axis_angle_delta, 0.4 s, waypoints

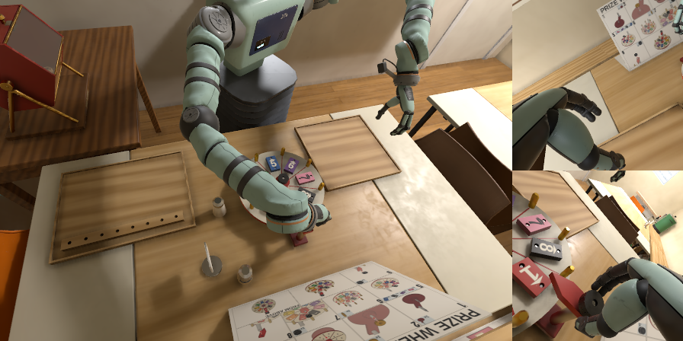R 635 -355 126, 0 1 -100, 40 92 1, 40, tips 12 13 104, 18 65 106, 4 65 106. L 596 42 192, -9 -28 -96, -94 33 -1, 57, tips 13 -4 104, 18 -74 105, 4 -74 105. Base. Camera 684 -635 706, -37 42 -83, 68 73 7

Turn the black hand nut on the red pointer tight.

right rotation: -0.44 0.44 -0.78 0.7; gripper: 2.5; thumb: 0.1 0.7 0.0; index: 0.0 -1.0 0.0; middle: 0.0 -0.9 0.0
left position: 0.1 0.0 -0.1; rotation: -0.10 -0.12 0.99 0.5; gripper: 5.7; thumb: 0.0 0.0 0.0; index: 0.0 0.0 0.0; middle: 0.0 0.0 0.0
base: 0.0 0.0 0.0
